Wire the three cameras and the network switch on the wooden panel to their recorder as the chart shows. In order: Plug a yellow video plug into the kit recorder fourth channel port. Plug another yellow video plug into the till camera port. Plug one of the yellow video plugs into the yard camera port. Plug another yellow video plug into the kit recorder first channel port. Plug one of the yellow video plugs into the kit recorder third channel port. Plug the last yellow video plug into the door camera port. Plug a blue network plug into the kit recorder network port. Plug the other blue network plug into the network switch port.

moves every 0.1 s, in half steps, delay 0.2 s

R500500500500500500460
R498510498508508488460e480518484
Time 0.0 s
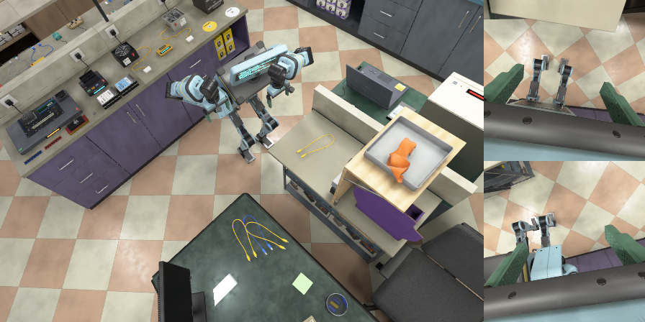C562 R428809482500600500422500438110e369792514 L507824510499600500421500439110e544806565

R496528496518518470460e452544471
R496538494529526458460
R502538494537528455460
R512532494541530453467
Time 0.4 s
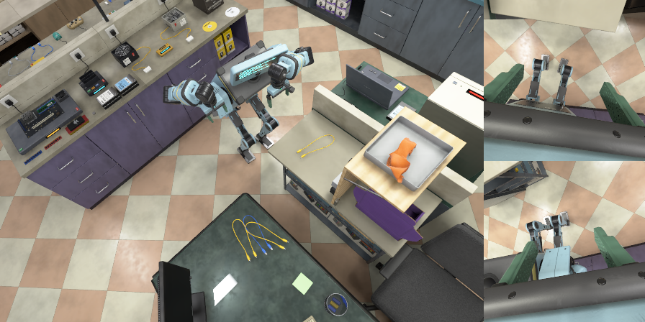C562 R428813482515599508418517446075e364797510 L507824510499600500421500439110e544806565

R518528494547530453500
R522522494553530453500
R528516492559530453500
R530506492559526459500
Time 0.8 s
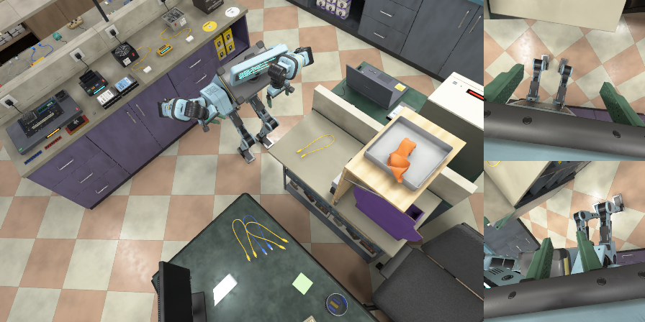C562 R431819481552580531423559477034e351814503 L507824510499600500421500439110e544806565

R530502490557520465500
R528498490554518469500
R530494488554514475500e523638440
R532492486556512479500e545636439
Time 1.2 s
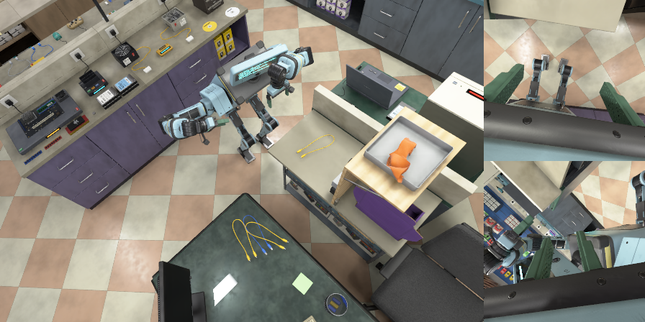C562 R437820479578543546443580521034e345839493 L507824510499600500421500439110e544806565

R530492484556510481500e543618459
R534488483566508481500
R544486477582506481500
R554488471592502485500
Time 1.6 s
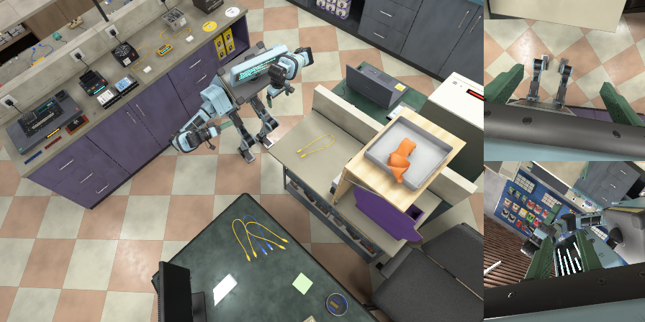C562 R444818476586508550459570559034e352867482 L507824510499600500421500439110e544806565

R563490467598498491500
R568494471598492499500
R574502475598486503500e518514490
R584510479600482512500e524500482
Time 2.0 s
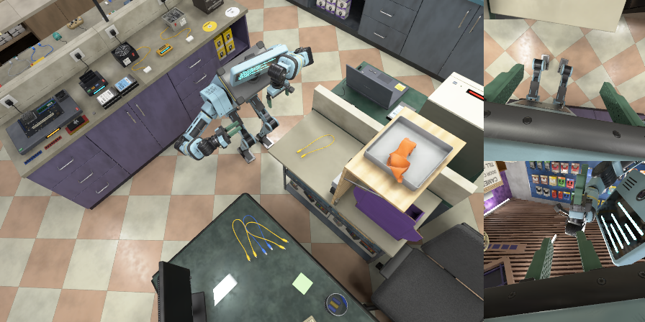C562 R456815470585468541463518591034e357880480 L507824510499600500421500439110e544806565

R590518485598478517500e530496476
R596524493596476523500
R598530503594474527500
R594536515588476531500
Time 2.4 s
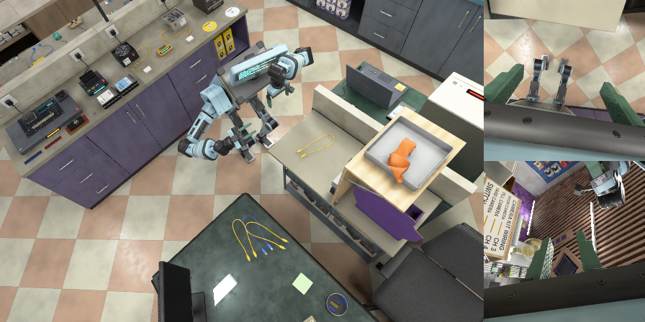C562 R475818466585452523452449571034e363882477 L507824510499600500421500439110e544806565

R590542521581476535500
R582544527575480537500
R572544529569484537500
R564548531567486539500
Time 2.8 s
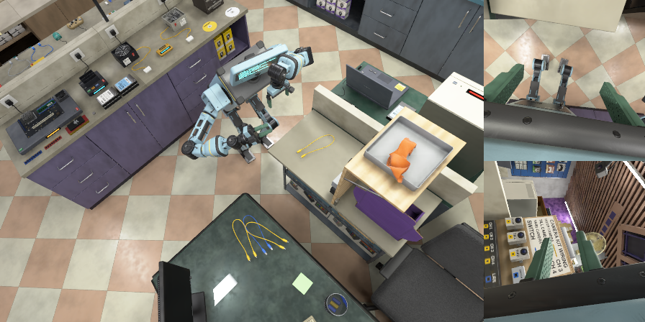C562 R495826469592463511462409515034e371876469 L507824510499600500421500439110e544806565

R559554535569490543500e532436480
R555558539571496545500e542440483
R547562541571500549500e544446485
R535556535565506547500
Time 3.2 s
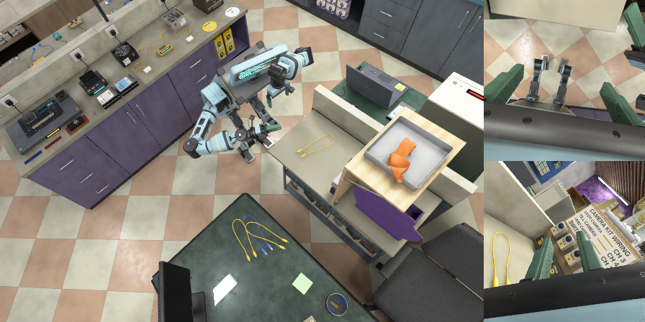C562 R508837476599487506490408463034e378863464 L507824510499600500421500439110e544806565

R524556528561512547500
R514552522557520545500
R502546516553526541500
R494542512549532537500e534476495
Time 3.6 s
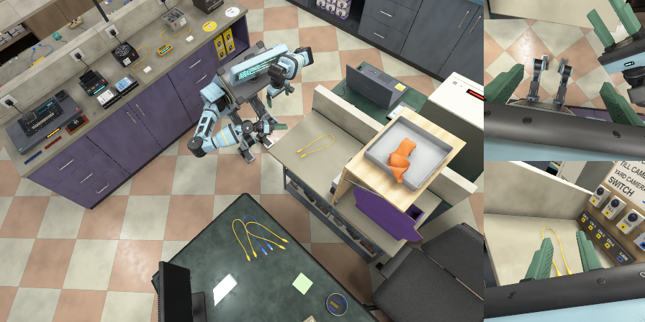C562 R515850483598520501514438423034e388854461 L507824510499600500421500439110e544806565

R488536506543536535500
R482530502540540533500
R476524496536544529500
R470520492532546524500
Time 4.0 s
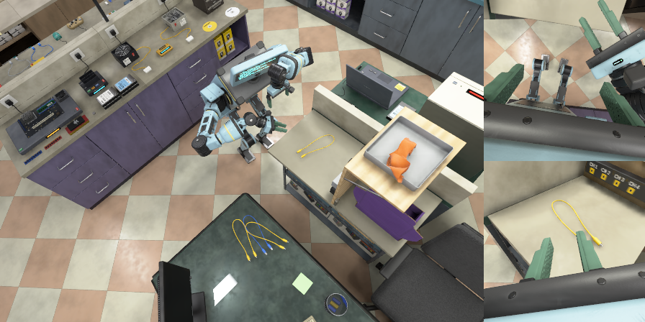C562 R514859485587547490504472404034e396850460 L507824510499600500421500439110e544806565

R466514489528548520500e524468504
R464508487524550516500e522464506
R462502487520550514500e520466506
R462500487516548510500e516470506
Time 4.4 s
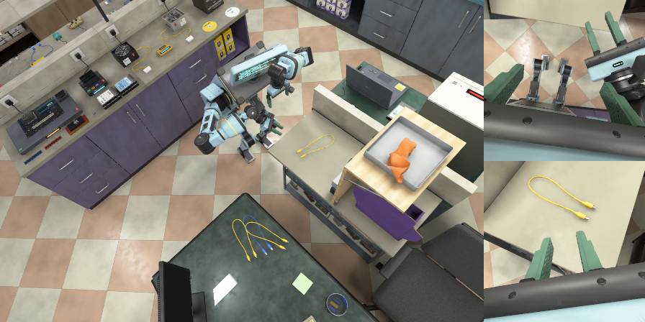C562 R507862483571565474472493404034e402844460 L506824510499600500421500439110e544806565

R462496487512548508500
R464494489510542506500
R480496494504524504500
hold
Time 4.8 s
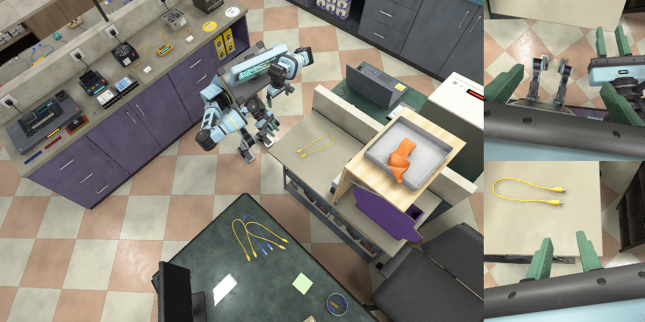C562 R499862481556573460443499418034e405837461 L507824510499600500421500439110e544806565

hold
B501501501
B506505506
B514512514
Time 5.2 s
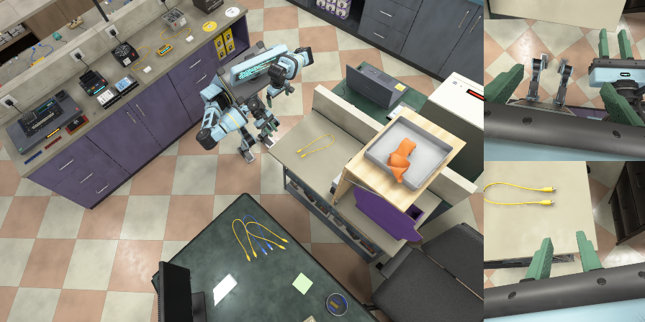C562 R497862480550574456434500425034e406835462 L507824510499600500421500439110e544806565

B523521522
B531528529
B535531533
R502500500 B535531534
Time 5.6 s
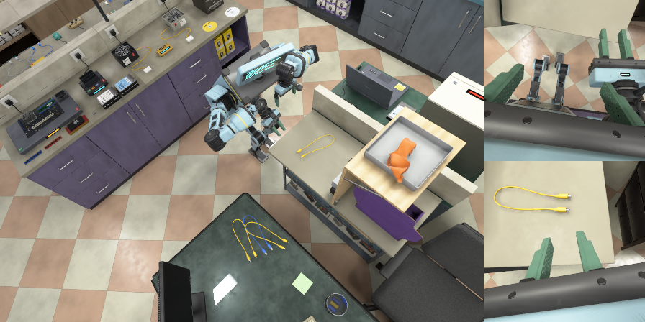C562 R512862481553574458438500421034e419835459 L520824511500600500424500435110e552806568

B532529532
B527524527
B520518520
B511510511
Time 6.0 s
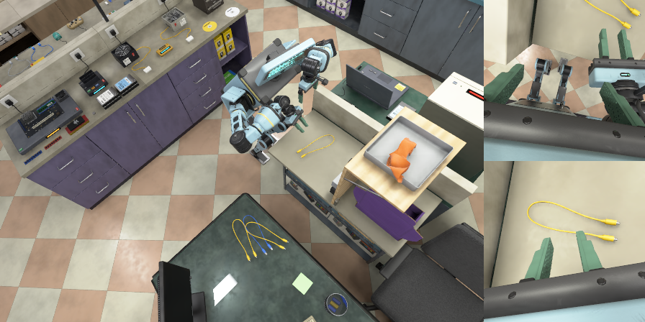C562 R543862485556574464446499416034e453835454 L549824516499600500431500428110e575806576

hold
hold
hold
hold
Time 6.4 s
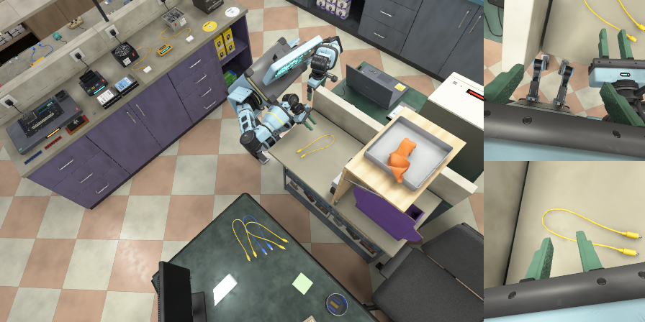C562 R552862487557574465449499414034e466835453 L557824518499600500433500426110e583806579

hold
hold
hold
R500500496500508500500 L508500510498502498491
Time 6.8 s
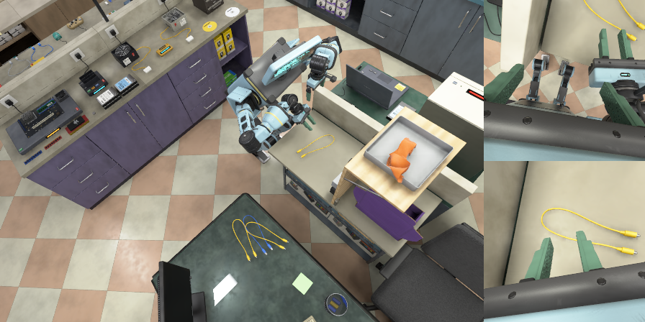C562 R551862487557574465449499414034e466835453 L556824518499600500433500426110e583806579

R500500490500516500500 L522498520494502496482
R500500486500528500500 L537496537490504492500
R498502482500536500500 L533498535492504494500
R498500488500524500500 L516498516496502498500e518508512
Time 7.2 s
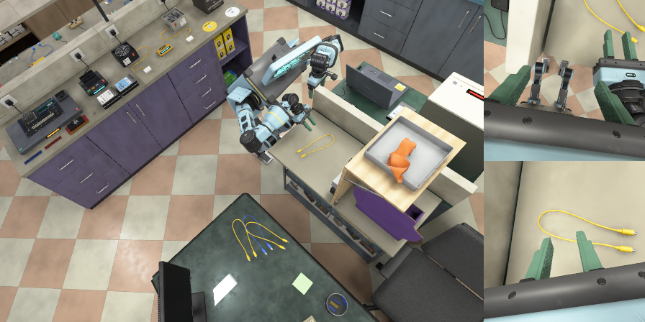C562 R551862485554574461442500419034e467835453 L559824521502600497432499427092e585806582

hold
hold
hold
hold
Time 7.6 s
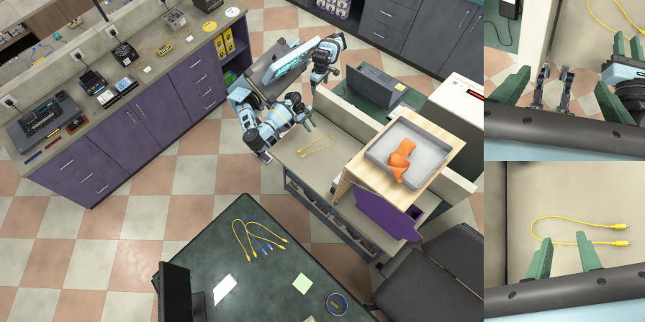C562 R551862483548574453431500428034e471833455 L562823524504600494431498428092e590807586

hold
R498502496500508500500 L512496494496502496460
R498502492500516500500 L526488488492504492460
R498500486500528500500 L548478483488506490460
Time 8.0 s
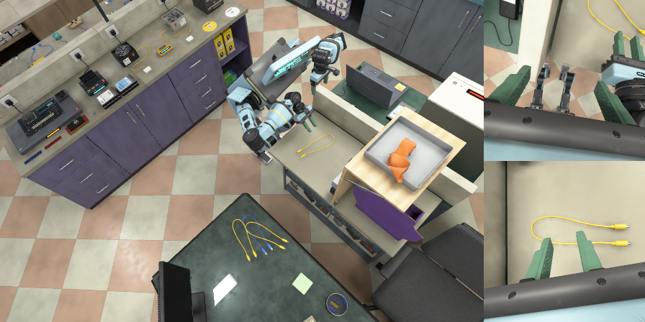C562 R551862483548574453430500428034e471833455 L563823524504600494431499428092e590807586

R496500480500538500500e528480514 L564472483482508486460
R496502476500546502500 L570472497480510484472
R494502474500552502500 L570478521480510482500
R492502476500554500500e534474523 L567488549482510484500
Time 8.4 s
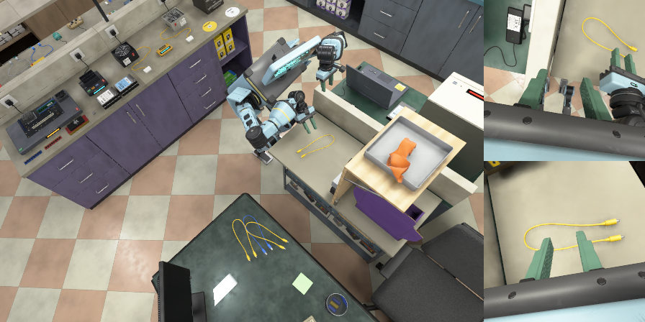C562 R550862479536574443415500447034e475831456 L574818521512598483427497432041e591806589

R492502476500554500500e528464526 L561496571484508486500
R492500478500552500500e526460530 L555500583484506488500
R492500476500554500500e526470526 L555502587486506488500
R492500478500554500500e528478524 L555504585488508490500
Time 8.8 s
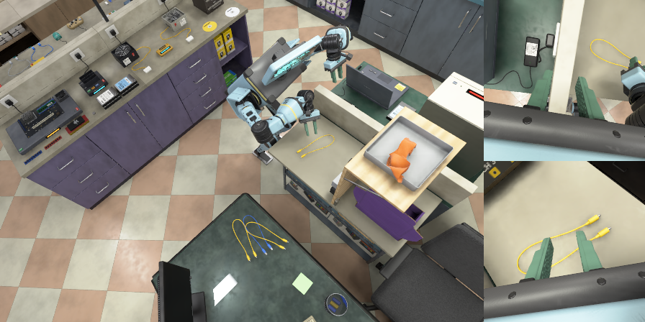C562 R549862474510574434401500485034e483825461 L587816533522593469422498437034e601808603

R492502478500554500500e526476526 L555502587486508490500
R494502480500552500500e524470530 L555502589486506488500
R492502480500552500500e524472532 L555502589486506488500
R492502482500552500500e526476532 L555502587488506488500
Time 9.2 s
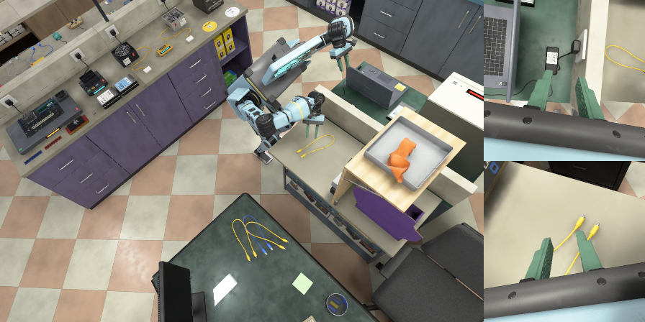C562 R547862469486574434402500520034e488819467 L598817549527587459419497441034e611816625

R492502482500554500500e526478532 L555504587488506490500
R494502484500552500500e528484530 L549502581488506490500
R494508484500548500500e526492524 L541502571490506490500
R494520486500540500500e522504512 L531502550492504494500e497540546
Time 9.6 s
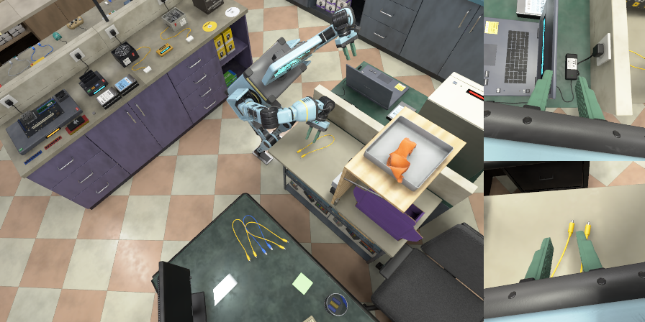C562 R545862465459574447421500562034e494814474 L611818570533579448416499446034e613827647

R494532488500530500500e518516500 L520500532496502496500
R494546490500518500500e508520492 L510502514
R494550494500508500500 L504500504
R496538498 L500500500500500500500
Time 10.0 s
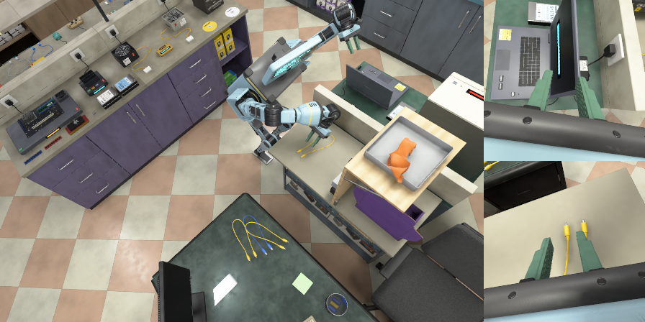C562 R544868462446574460441500581034e499815477 L617818580535574443414501448034e612836659

R498528500 L500500500
R498514500
hold
hold
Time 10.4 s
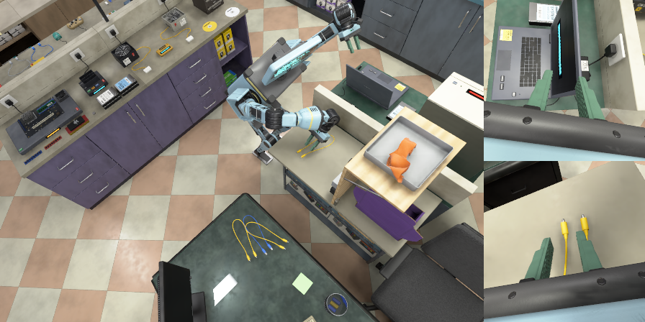C562 R544875462445574461443500582034e500818475 L617818580535574443414501449034e612836659

hold
R496506496
R490514490500502500500
R480526484
R476532482500502500500
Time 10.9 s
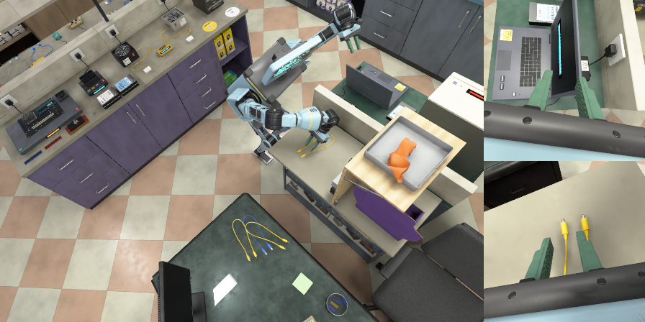C562 R543876461445574462443500582034e499819474 L617818580535574443414501449034e612836659

R474534482
R480532484500502500500
R488530490
R494526496
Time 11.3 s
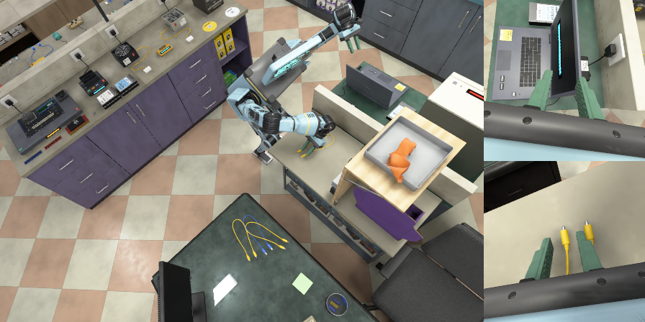C562 R538883457444574462444500583034e496821470 L617818580535574443414501449034e612836659

R498520500
R500512500
R500506500
hold
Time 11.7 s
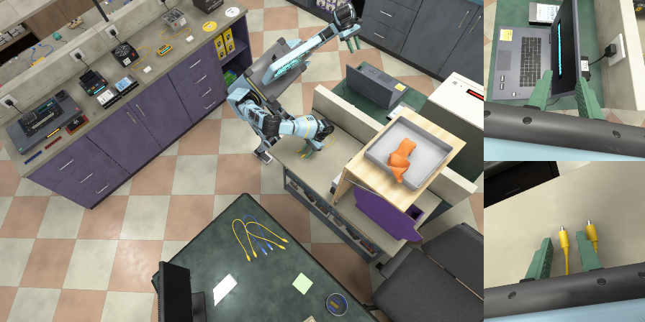C562 R537888456444574463444500583034e495824468 L617818580535574443414501449034e612836659

R500500500500500500466
hold
hold
hold
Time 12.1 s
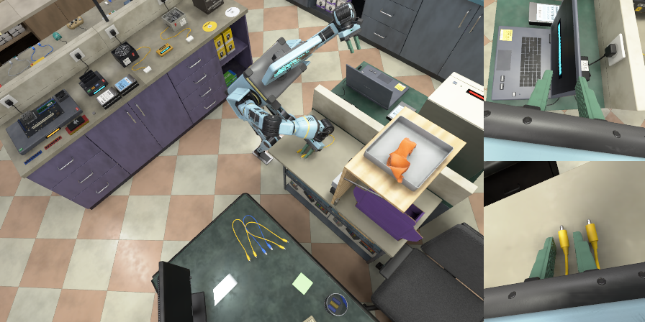C562 R537889456444574463444500583019e495824468 L617818580535574443414501449034e612836659

hold
hold
R500488500
R500474500
R502462498500494500500e490476508
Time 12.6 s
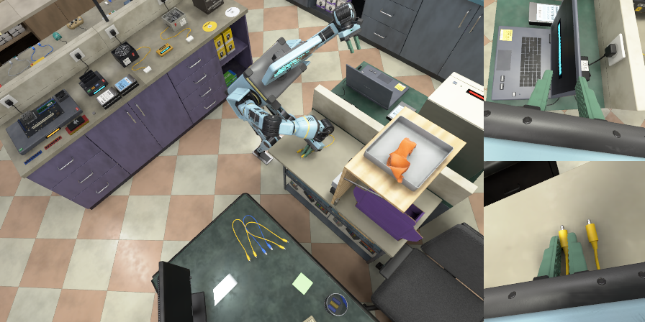C562 R537889456444574463444500583012e495824468 L617818580535574443414501449034e612836659

R506454496500484500500e488472510
R510456494500472500500e482472508
R512462492500462500500e476474504
R514470490500452500500e472476500
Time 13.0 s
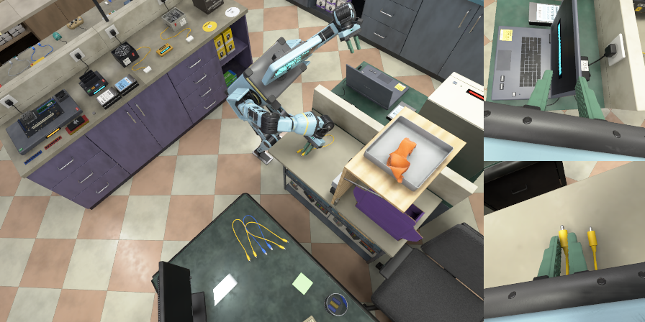C562 R537880456448574458438500578012e494820470 L617819580535574443414501448034e612836659

R516476490500446500500
R520480490502446500500e464498483
R520480490502446500500e460506477
R520480490500446500500e456508475
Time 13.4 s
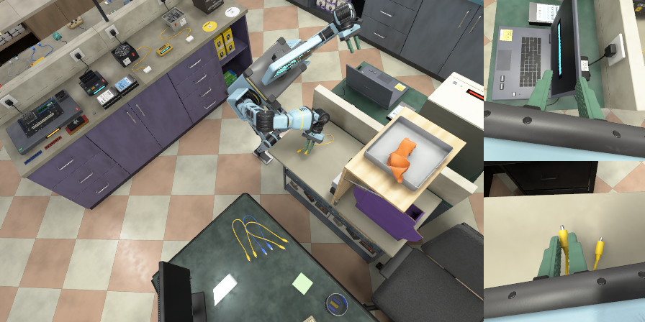C562 R541874454466574442413500550012e488815470 L617818580535574443414501449034e612836659

R522480490500446498500e456514473
R526486486500446498500e456524469
R530490482500446500500e460536467
R534494479500446500500e465548465
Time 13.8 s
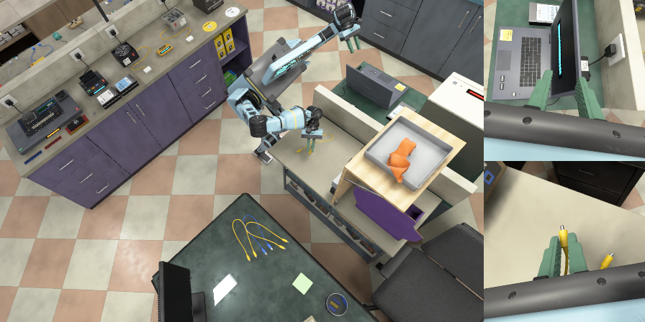C562 R546870451493575434401500511012e479817464 L617818580535574443414501449034e612836659

R540498475500444500500e467556465
R542500475500446500500e466552469
R542502473500446500500
R540502473500448498500
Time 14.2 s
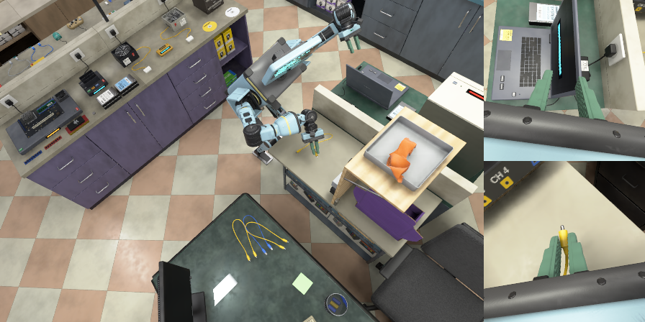C562 R554869447520575437405500470012e471826457 L617818580535574443414501449034e612836659

R540504473500454498500
R540508469500464500500
R540512469500476500500
R539516465500488500500
